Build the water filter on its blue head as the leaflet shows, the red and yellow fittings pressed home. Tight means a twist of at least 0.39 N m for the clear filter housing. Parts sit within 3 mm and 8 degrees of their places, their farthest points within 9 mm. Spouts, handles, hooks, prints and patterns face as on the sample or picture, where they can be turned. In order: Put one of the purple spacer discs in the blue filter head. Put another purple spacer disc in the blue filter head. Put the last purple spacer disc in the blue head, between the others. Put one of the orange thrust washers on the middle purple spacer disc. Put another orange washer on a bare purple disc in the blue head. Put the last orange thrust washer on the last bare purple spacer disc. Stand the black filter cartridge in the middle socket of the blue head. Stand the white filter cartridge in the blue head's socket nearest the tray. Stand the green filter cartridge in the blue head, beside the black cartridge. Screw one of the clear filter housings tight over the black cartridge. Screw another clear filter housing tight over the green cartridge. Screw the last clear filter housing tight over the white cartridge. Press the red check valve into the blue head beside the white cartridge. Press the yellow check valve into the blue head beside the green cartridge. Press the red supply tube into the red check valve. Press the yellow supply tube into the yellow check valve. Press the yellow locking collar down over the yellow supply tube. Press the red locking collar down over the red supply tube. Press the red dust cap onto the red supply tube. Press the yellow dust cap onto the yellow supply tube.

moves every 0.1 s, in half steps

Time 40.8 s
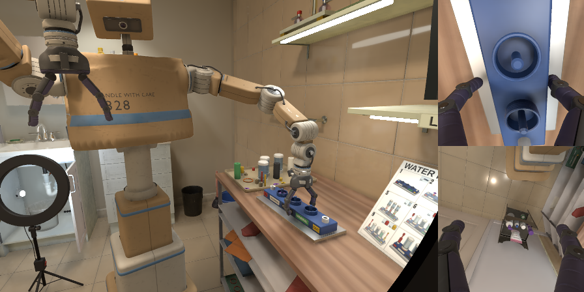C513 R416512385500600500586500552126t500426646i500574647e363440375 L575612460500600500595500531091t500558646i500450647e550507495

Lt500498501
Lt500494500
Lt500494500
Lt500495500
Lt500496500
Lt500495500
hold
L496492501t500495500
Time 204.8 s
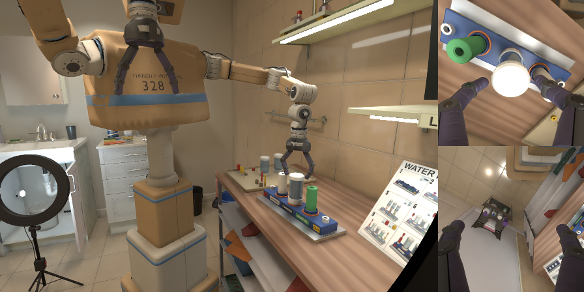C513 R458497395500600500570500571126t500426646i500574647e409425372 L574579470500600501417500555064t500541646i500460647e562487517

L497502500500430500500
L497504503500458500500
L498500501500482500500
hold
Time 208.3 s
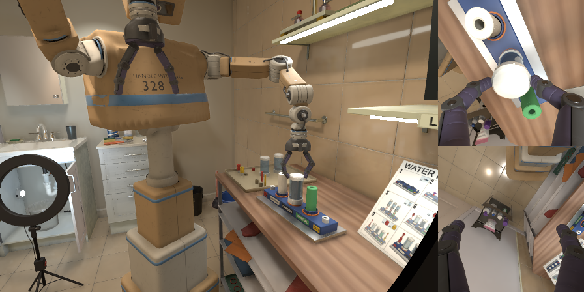C513 R458497395500600500570500571126t500426646i500574647e409425372 L573580470500600500599500485049t500533646i500468646e563477513

L496498501500582500500
L496496501500548500500
hold
hold
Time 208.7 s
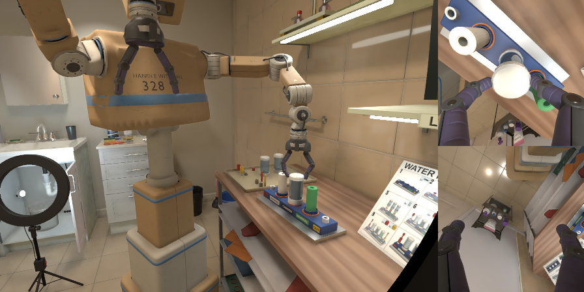C513 R458497395500600500570500571126t500426646i500574647e409425372 L573580470500600500590500457049t500533646i500468646e563475512

hold
Lt500477493i500532489
L497498500500504500500t500466487i500546479
L497498500500530500500t500465486i500547477
L496496501502554499500t500465486i500548477e499506493
L496496501502546499500
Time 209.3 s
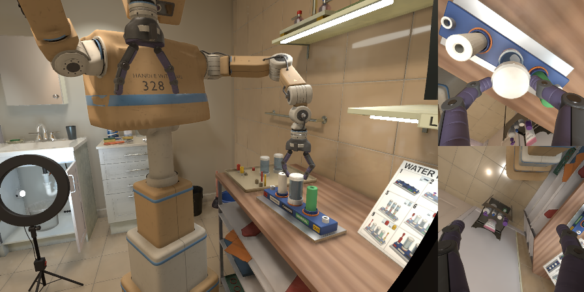C513 R458497395500600500570500571126t500426646i500574647e409425372 L574580470501600500581500441048t500532645i500468646e563475511

hold
hold
hold
L496496501500530500500
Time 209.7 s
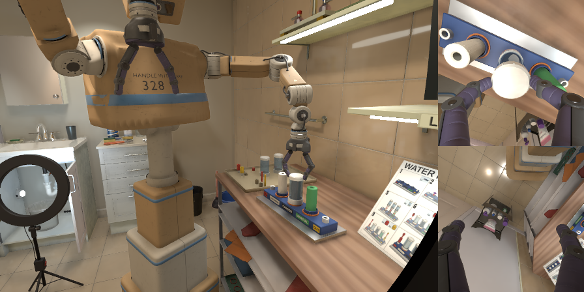C513 R458497395500600500570500571126t500426646i500574647e409425372 L574580470501600501575500434048t500532645i500468646e563476512

L496496501501556502500e498504494
L496496501500548500500
hold
L496496501500504500500
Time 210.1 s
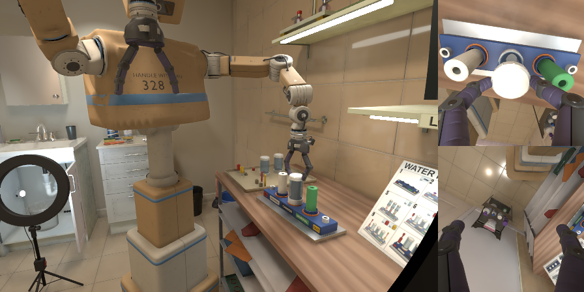C513 R458497395500600500570500571126t500426646i500574647e409425372 L574580470501600500554500416048t500532645i500468646e563476512

hold
hold
L496496501500530500500
L496496501500556500500
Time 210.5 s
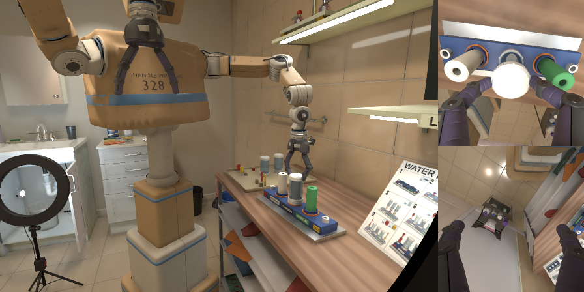C513 R458497395500600500570500571126t500426646i500574647e409425372 L574580470500600501548500412048t500532645i500468646e563476511

L496496501500548500500
hold
hold
hold
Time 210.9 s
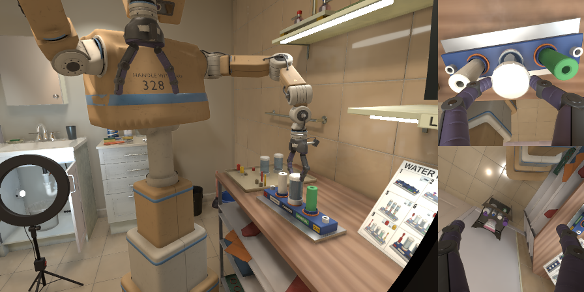C513 R458497395500600500570500571126t500426646i500574647e409425372 L574580470500600500528500404048t500532645i500468646e563475511

L496496501500530500500e499504496
L496496501500556500500e500512500
L496496501500546500500
L497496503500520500500
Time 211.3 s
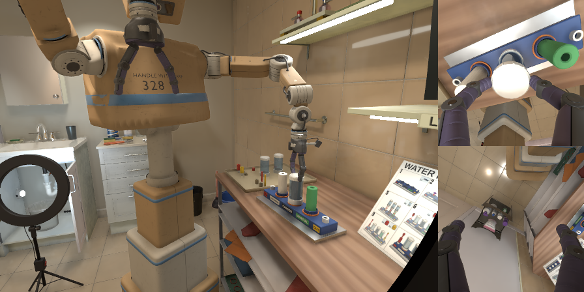C513 R458497395500600500570500571126t500426646i500574647e409425372 L574580470500600500503500400048t500532645i500468646e563476512

hold
hold
L496496501500530500500
L496496501500556500500
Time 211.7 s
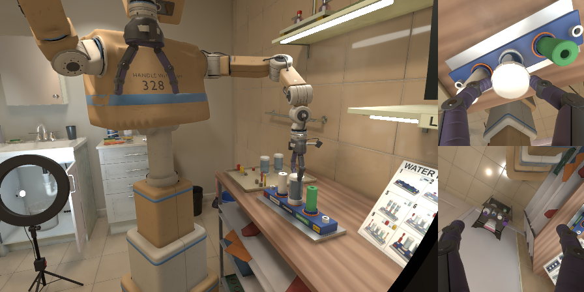C513 R458497395500600500570500571126t500426646i500574647e409425372 L574580470500600500493500400048t500532645i500468646e563475512

L496496501500546500500
hold
hold
hold
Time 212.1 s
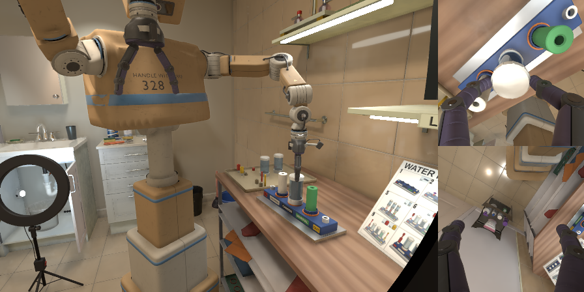C513 R458497395500600500570500571126t500426646i500574647e409425372 L574580470500600500474500404048t500532645i500468646e563475511

L497496503500532500500e500508497
L496496501500558500500
L496496501500546500500e499504496
L496496501502520499500
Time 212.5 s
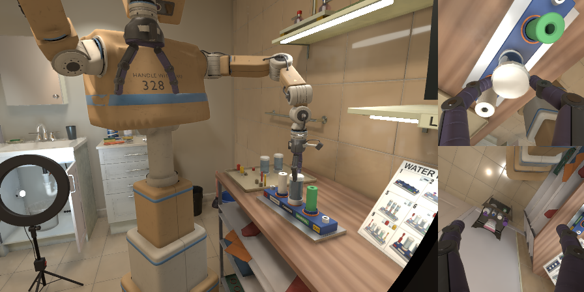C513 R458497395500600500570500571126t500426646i500574647e409425372 L574580470500600500450500413048t500532645i500468646e563475511

hold
hold
L497496503500534500500
L497496503500560500500e498506501
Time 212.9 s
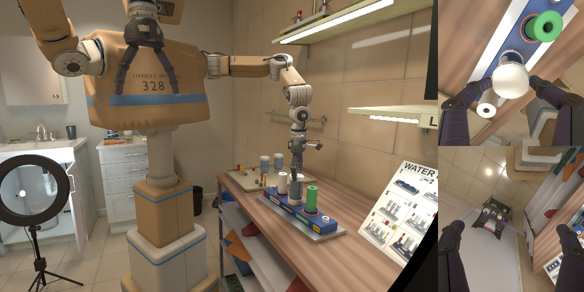C513 R458497395500600500570500571126t500426646i500574647e409425372 L574580470500600501444501417048t500532645i500468646e563475511

L497496503500552500500
hold
hold
hold
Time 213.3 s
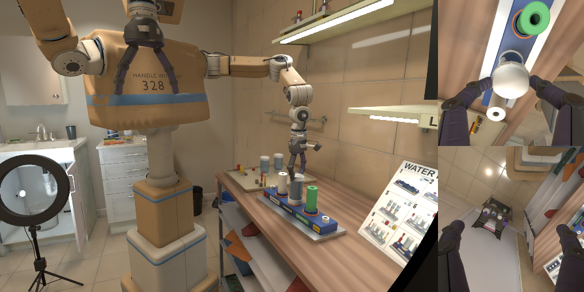C513 R458497395500600500570500571126t500426646i500574647e409425372 L574580470500600500430500429048t500532645i500468646e563476512

L496496501500506500500
L496496501500504500500t500473491i500538485
L497496503500504500500t500491498i500514497
Lt500501500i500499500
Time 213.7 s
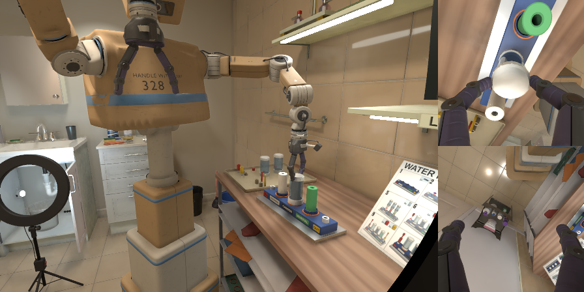C513 R458497395500600500570500571126t500426646i500574647e409425372 L574580470500600500432500427048t500533645i500467646e563476512

Lt500503500i500497500
Lt500505500i500495500
Lt500505500i500494500
Lt500505500
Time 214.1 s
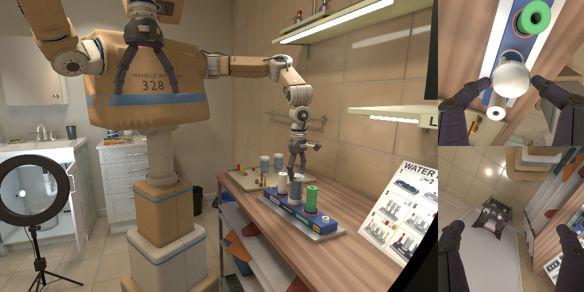C513 R458497395500600500570500571126t500426646i500574647e409425372 L573580470500600501430500429058t500538645i500463646e563476512

Lt500502500i500498500
L497496500500498500500i500499500
L497494500500486500500
L497492500500468500500
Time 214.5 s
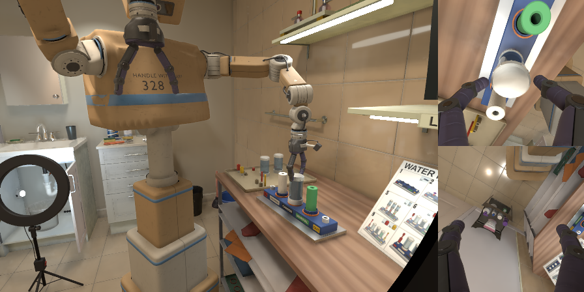C513 R458497395500600500570500571126t500426646i500574647e409425372 L573580470500600501432500427063t500540645i500461646e563476512

L498492501500448500500
L497492500500434497500
L496494501500416497500
L496494501500402500500
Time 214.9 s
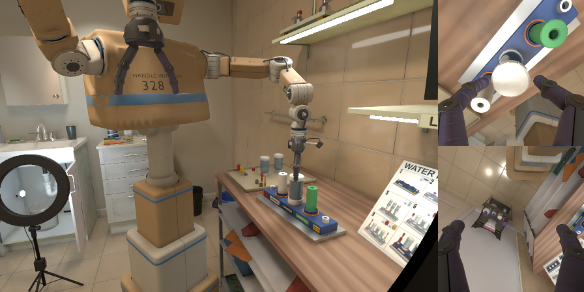C513 R458497395500600500570500571126t500426646i500574647e409425372 L573579470501600501471501404063t500540645i500461646e563478513

L498494501500394500500
L498492501500396500500
L496492501499396498500
L496494501499398498500
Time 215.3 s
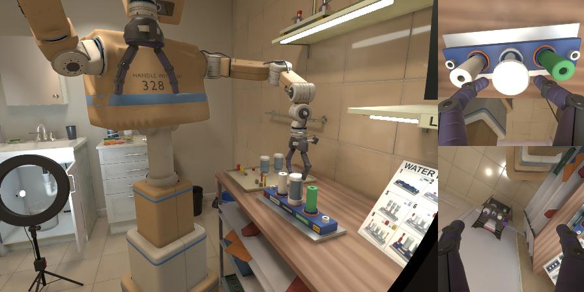C513 R458497395500600500570500571126t500426646i500574647e409425372 L573578470500600500543500410063t500540645i500461646e563481515

L496494501500406500500
L498494501500422500500
L497496500500454500500
L497496500
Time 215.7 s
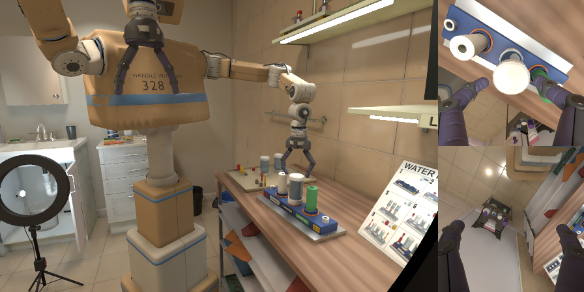C513 R458497395500600500570500571126t500426646i500574647e409425372 L573578470500600500583500445063t500540645i500461646e563483516

hold
L497496500500500500500
L497494503
L498484507500498500500
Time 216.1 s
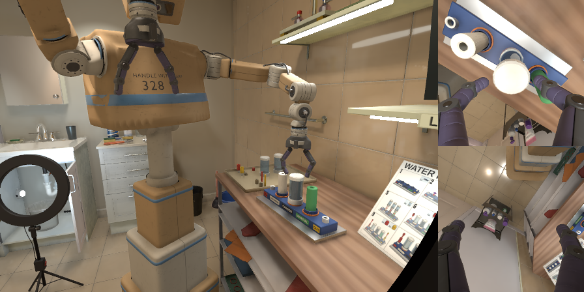C513 R458497395500600500570500571126t500426646i500574647e409425372 L573577470500600500584500446063t500540645i500461646e563483516

L496474517502494499500t500504500i500496500
L493468543500488500500
L491468575500480500500
L491476601500474500500e501480595
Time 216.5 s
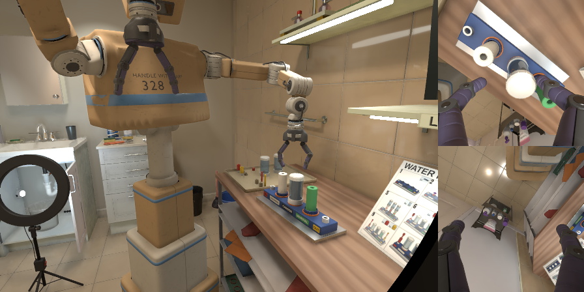C513 R458497395500600500570500571126t500426646i500574647e409425372 L572572481500600500589500455070t500544645i500457646e564481526

L488486614500472500500
L487494615500472500500
L487500613501472502500
L490502613501470502500
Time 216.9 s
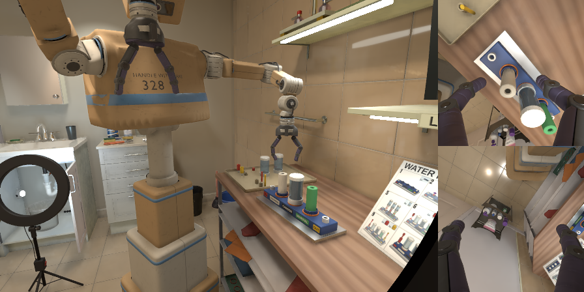C513 R458497395500600500570500571126t500426646i500574647e409425372 L571571504500600500597500474070t500544645i500457646e561478548

L488506614500470500500
L487508615500470500500
L488508614500472500500
L488510617500470500500
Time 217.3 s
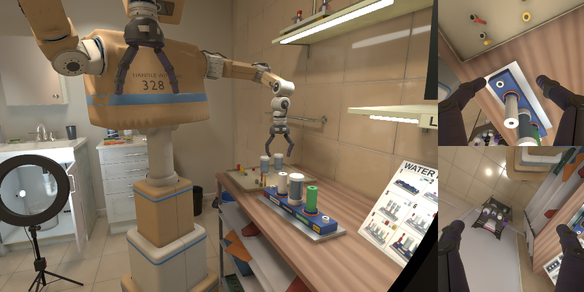C513 R458497395500600500570500571126t500426646i500574647e409425372 L569573528500600500600500495070t500544645i500457646e551476567

L487512615500470500500
L487512615500470500500
L489512611500472500500e447486552
L489512611500472500500e449488545
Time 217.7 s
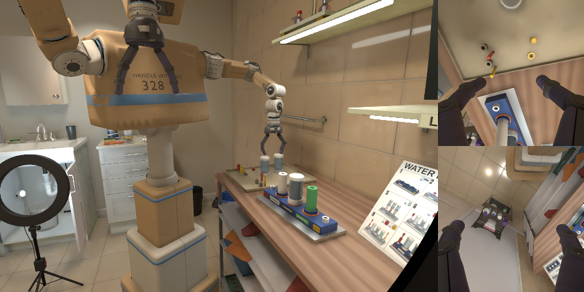C513 R458497395500600500570500571126t500426646i500574647e409425372 L567577551500600500599500516070t500544645i500457646e540473581

L488514614500472500500e452488539
L488514614502470499500e460490530
L489516611502470499500e466492525
L489518603500474500500
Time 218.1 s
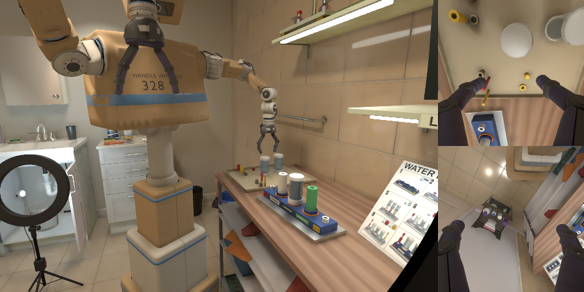C513 R458497395500600500570500571126t500426646i500574647e409425372 L565581574500600500593500536070t500544645i500457646e530470588

L492520587500478500500
L494520556502486499500
L494520527502492499500
L497512508
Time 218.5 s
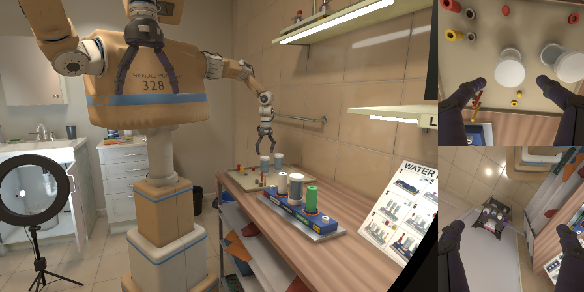C513 R458497395500600500570500571126t500426646i500574647e409425372 L564585584500600500590500544070t500544645i500457646e530471588

hold
hold
L496496498
L496498498
L496506498499500498500
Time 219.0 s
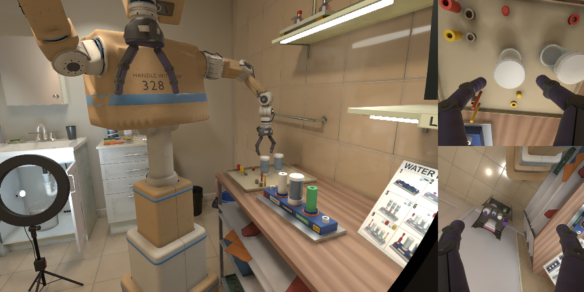C513 R458497395500600500570500571126t500426646i500574647e409425372 L564586584500600500590500544070t500544645i500457646e530471588

L495516497
L495526497
L496530498
L497526500e531510481
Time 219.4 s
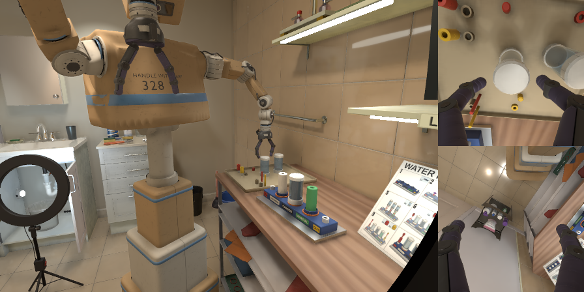C513 R458497395500600500570500571126t500426646i500574647e409425372 L564591584500600500590500544070t500544645i500457646e533473586

L497518500e524506482
L496508501
hold
hold
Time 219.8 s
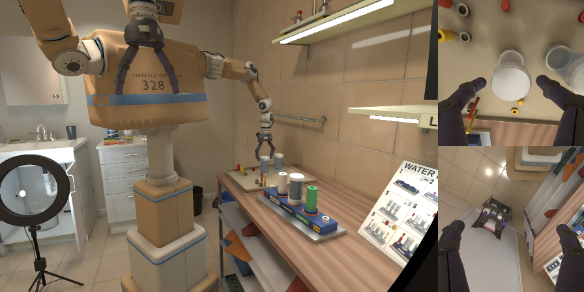C513 R458497395500600500570500571126t500426646i500574647e409425372 L564594584500600500590500544070t500544645i500457646e536474584

Lt500494500i500505500
hold
Li500505500
Lt500495500i500505500
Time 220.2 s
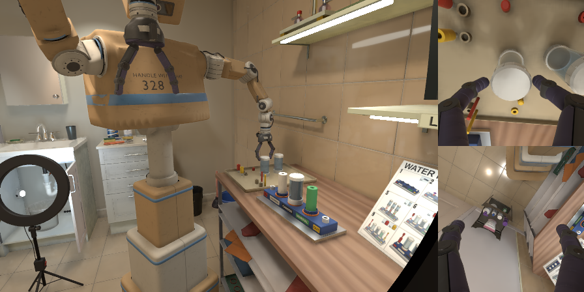C513 R458497395500600500570500571126t500426646i500574647e409425372 L564594584500600500590500544060t500538645i500461646e536474584

Lt500495500i500505500
Li500505500
Lt500496500i500505500
Lt500500501i500501500
Lt500488498i500518496
Lt500475493i500536488
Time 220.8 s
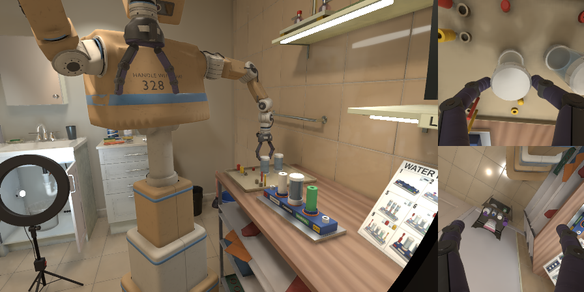C513 R458497395500600500570500571126t500426646i500574647e409425372 L564594584501600500590500544052t500535646i500466646e536474584

Lt500465486i500547478
L497490500t500466487
L497482500t500465486i500548477
Re505500503 L497470500t500466487e491484508
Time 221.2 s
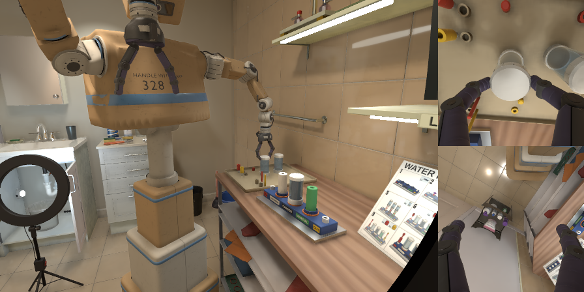C513 R458497395500600500570500571126t500426646i500574647e409425372 L564593584500600500590500544048t500532645i500467646e535473584

L497462500
L496466501
L497476500
L497486500
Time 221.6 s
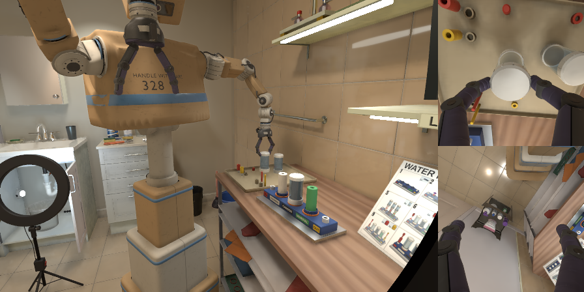C513 R458497395500600500570500571126t500426646i500574647e409425372 L564587584501600500590500544048t500532645i500467646e532470586

hold
hold
hold
L498484494500498500500
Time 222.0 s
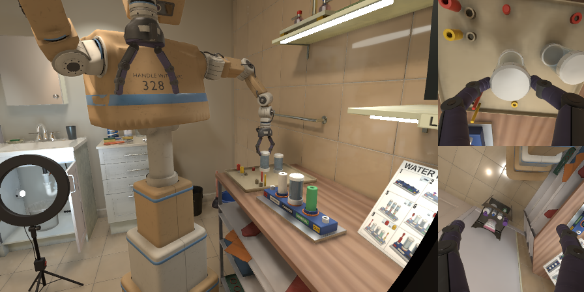C513 R458497395500600500570500571126t500426646i500574647e409425372 L564586584500600500590500544048t500532645i500467646e532469587

L498472483500496500500
L503460458500490500500
L506454431500484500500
L509452410500480500500
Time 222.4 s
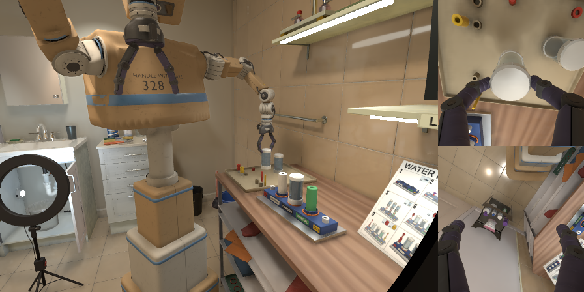C513 R458497395500600500570500571126t500426646i500574647e409425372 L565580576501600500587500550048t500532645i500467646e530467588

L509456399500478500500
L511458392498478501500
L511460392498478501500
L511460389498478501500
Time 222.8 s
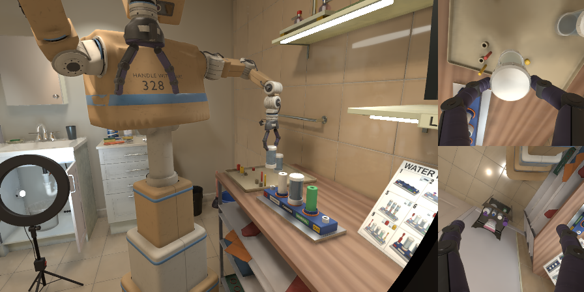C513 R458497395500600500570500571126t500426646i500574647e409425372 L567571555500600500578500563048t500532645i500467646e535469584

L511462392500476500500
L511460392500476500500
L510460393500476500500
L510462393500478500500
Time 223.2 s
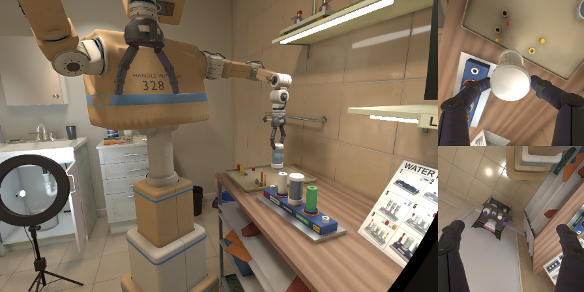C513 R458497395500600500570500571126t500426646i500574647e409425372 L570564533501600500566500575048t500532645i500467646e546473575

L510462393498478501500
L510462393498476501500e556506416
L510462393500476500500e553488408
L510460393500478500500e546474404
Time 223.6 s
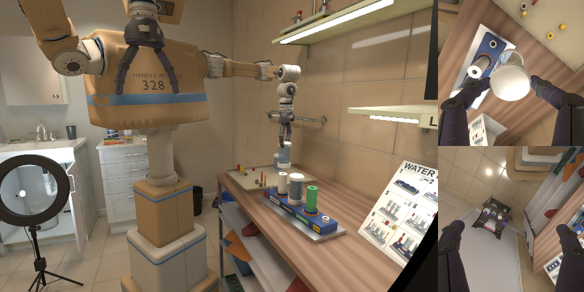C513 R458497395500600500570500571126t500426646i500574647e409425372 L573557510500600500553500585048t500532645i500467646e557474558

Re501500502 L510460393500478500500e539464396
L508460394500478500500e529456397
L511460392499476498500e520450389
L510460393499478498500e510446393
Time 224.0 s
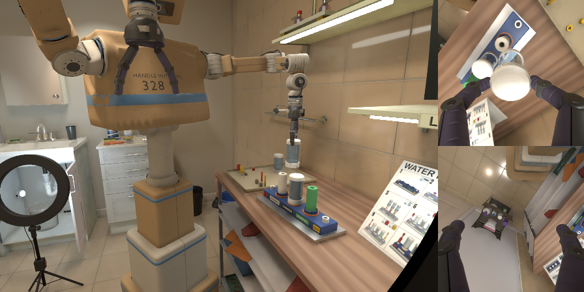C513 R458497395500600500570500571126t500426646i500574647e409425372 L576550488500600500539500592048t500532645i500467646e563466537

L508462394500478500500e499446387
L510462390500478500500e488448380
L511470394499478498500e481464384
L511490397499478498500e476490385
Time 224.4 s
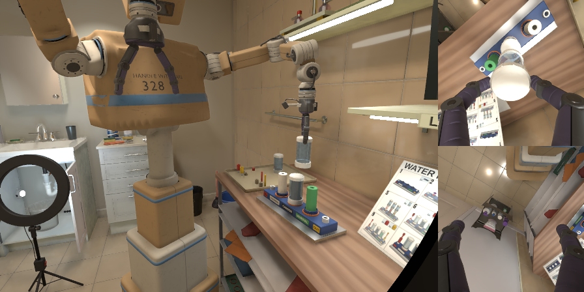C513 R458497395500600500570500571126t500426646i500574647e409425372 L579543466500600500524500597048t500532645i500467646e561456514

L508514406499480498500
L504538432499484498500
L501550462499488498500
L499548487
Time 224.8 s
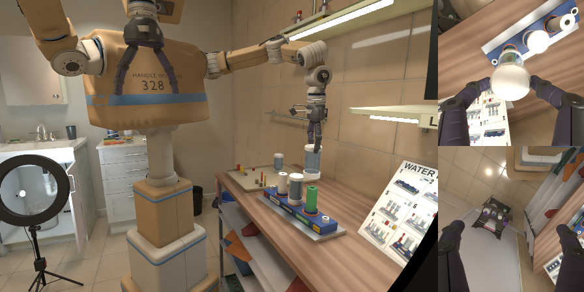C513 R458497394500600500570500571126t500426646i500574647e409425372 L581549451500600500512500599048t500532645i500467646e557461497

L497534500
L498516504
hold
L497498503
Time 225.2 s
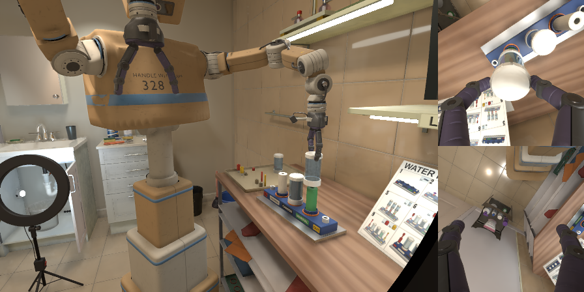C513 R458497395500600500570500571126t500426646i500574647e409425372 L581554450501600500511500599048t500532645i500467646e557464496

hold
hold
hold
L495496504
L497496505
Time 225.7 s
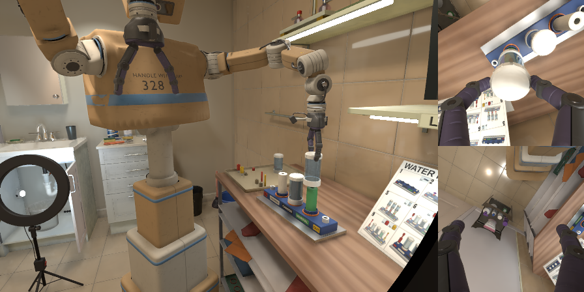C513 R458497395500600500570500571126t500426646i500574647e409425372 L581555451501600500511500599048t500532645i500467646e558464496

hold
hold
hold
L498502501
L501506502501500502500
